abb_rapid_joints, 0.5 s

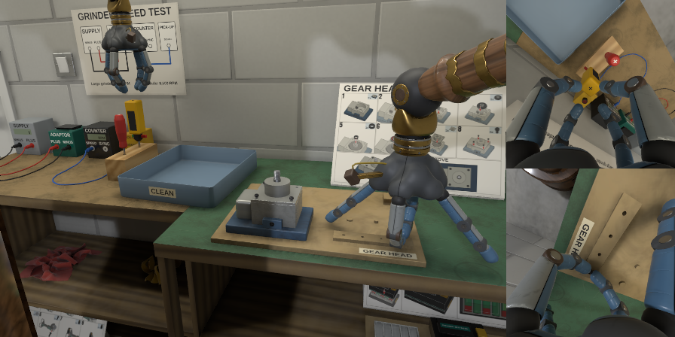R joints 66 64 -122 101 56 -67 60, 545 -323 878, 0 0 -100, 99 -17 0, 6, tips 0 -13 162, 143 0 160, 0 13 162, -144 0 160. L joints 55 76 -88 70 76 -86 24, 775 513 1131, 0 0 -100, -99 -16 0, 52, tips 0 36 179, 36 0 179, 0 -35 178, -35 0 179. Torso joints 582. Base. Camera -123 -333 1251, 85 41 -33, 42 -91 -4
T_ROB_R: MoveAbsJ [65.6,64.3,-122.2,100.8,55.6,-66.9,59.6], vmax, fine, tool0;
T_ROB_R: g_MoveTo 6.3;
T_ROB_R: Set_thumb [0.0,-12.6,161.8];
T_ROB_R: Set_index [143.5,0.1,159.9];
T_ROB_R: Set_middle [-0.2,13.3,161.9];
T_ROB_R: Set_ring [-143.7,-0.1,159.7];
T_ROB_L: MoveAbsJ [55.4,75.9,-88.3,69.6,76.0,-86.4,23.7], vmax, fine, tool0;
T_ROB_L: g_MoveTo 51.8;
T_ROB_L: Set_thumb [0.0,36.1,178.8];
T_ROB_L: Set_index [36.0,0.0,179.0];
T_ROB_L: Set_middle [0.1,-35.3,178.4];
T_ROB_L: Set_ring [-35.4,0.0,178.8];
Set_torso [581.9];
Set_base [0.0,0.0,0.0];

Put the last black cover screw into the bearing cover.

T_ROB_R: MoveAbsJ [66.1,67.0,-120.9,105.1,57.5,-69.1,60.8], vmax, fine, tool0;
T_ROB_R: g_MoveTo 6.5;
T_ROB_R: Set_thumb [0.0,-12.3,162.6];
T_ROB_R: Set_index [143.6,0.0,159.9];
T_ROB_R: Set_middle [-0.3,13.4,161.8];
T_ROB_R: Set_ring [-143.7,-0.1,159.9];
T_ROB_L: g_MoveTo 52.1;
T_ROB_L: Set_index [35.6,0.0,178.3];
T_ROB_L: Set_middle [0.1,-35.5,178.5];
T_ROB_L: Set_ring [-35.8,0.0,178.6];
